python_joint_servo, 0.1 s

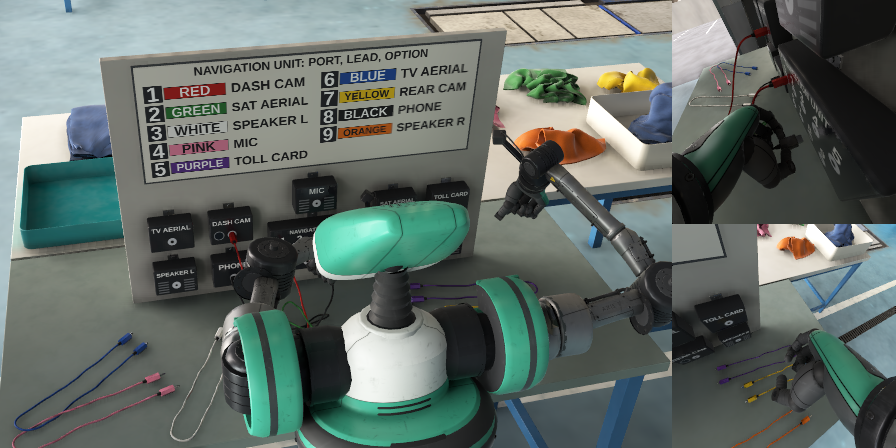R joints 122 91 -86 117 -97 91 -97, 459 -388 263, 11 40 -91, 62 -74 -26, 12, tips 17 28 106, 18 66 107, 6 43 75, -10 40 66, -21 39 60. L joints 98 -10 -100 57 -120 110 -16, 579 -36 78, 39 3 -92, 3 -100 -2, 6, tips 18 -32 107, 19 -61 108, 7 -45 62, -11 -44 55, -22 -43 50. Torso joints 204. Base. Camera -889 367 1272, 79 -23 -57, -25 -97 3
right.servo_j([2.123, 1.583, -1.506, 2.035, -1.698, 1.590, -1.691])
right.gripper.move(0.012)
right.move_thumb(0.017, 0.028, 0.106)
right.move_index(0.018, 0.066, 0.107)
right.move_middle(0.006, 0.043, 0.075)
right.move_ring(-0.010, 0.040, 0.066)
right.move_little(-0.021, 0.039, 0.060)
left.servo_j([1.702, -0.175, -1.744, 1.003, -2.089, 1.920, -0.286])
left.gripper.move(0.006)
left.move_thumb(0.018, -0.032, 0.107)
left.move_index(0.019, -0.061, 0.108)
left.move_middle(0.007, -0.045, 0.062)
left.move_ring(-0.011, -0.044, 0.055)
left.move_little(-0.022, -0.043, 0.050)
torso.move(0.204)
base.move(0.000, 0.000, 0.000)

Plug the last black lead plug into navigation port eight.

right.servo_j([2.123, 1.584, -1.506, 2.036, -1.698, 1.589, -1.690])
right.move_thumb(0.017, 0.027, 0.106)
right.move_index(0.017, 0.066, 0.107)
right.move_ring(-0.010, 0.041, 0.065)
left.servo_j([1.682, -0.188, -1.722, 0.952, -2.132, 1.910, -0.324])
left.gripper.move(0.000)
left.move_thumb(0.019, -0.041, 0.102)
left.move_index(0.020, -0.051, 0.103)
left.move_little(-0.022, -0.042, 0.051)
